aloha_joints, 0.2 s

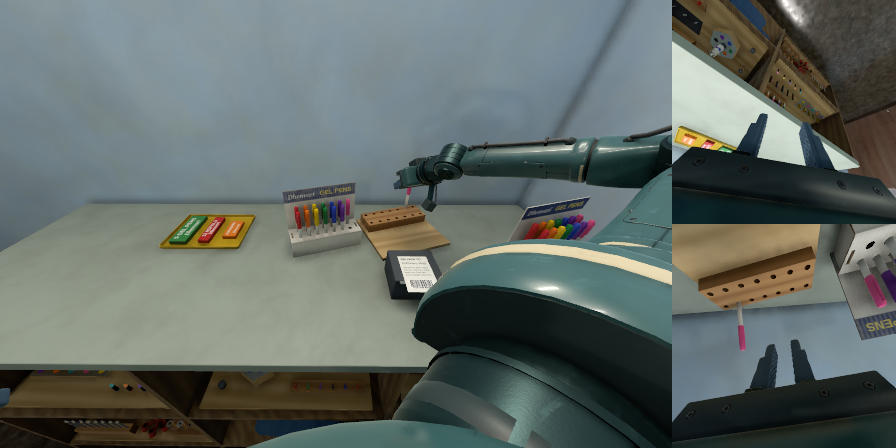R joints 37 109 -52 104 65 -29 47, 448 -613 193, 73 -30 -62, 39 92 1, 20. L joints 120 60 -125 122 -103 59 -125, 467 244 139, 42 -7 -90, 17 99 0, 46. Torso joints 370. Base. Head -40 36. Camera 96 -56 494, 62 -52 -58, -64 -77 0
[2.096, 1.052, -2.182, 2.130, -1.797, 1.035, -2.188, 0.41, 0.638, 1.907, -0.901, 1.823, 1.139, -0.501, 0.829, 0.18, 0.370, 0.000, 0.000, 0.000, -0.698, 0.621]

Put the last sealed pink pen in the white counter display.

[2.096, 1.051, -2.182, 2.130, -1.797, 1.035, -2.188, 0.41, 0.589, 1.920, -0.905, 1.652, 1.461, -0.403, 0.481, 0.18, 0.370, 0.000, 0.000, 0.000, -0.698, 0.621]
